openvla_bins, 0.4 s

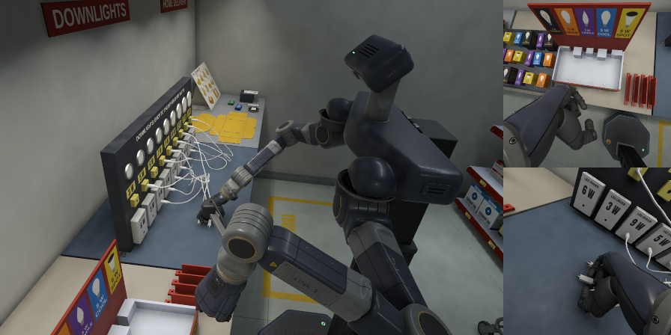R -166 231 1264, -7 94 32, -100 -6 -5, 10, tips 17 29 106, 17 65 108, 7 44 74, -10 41 66, -22 39 60. L -49 259 640, 25 48 84, 77 -62 12, 11, tips 18 -29 106, 18 -66 107, 6 -44 74, -10 -40 66, -21 -39 60. Base. Camera 850, 8 -86 -50

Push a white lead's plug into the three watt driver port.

128 128 128 128 128 128 17 128 132 128 128 125 128 128 128 128 128 128 128 128 128 128 128 128 128 128 128 128 30 128 128 128 128 128 128 128 128 128 128 128 128 128 128 128 128 128 128
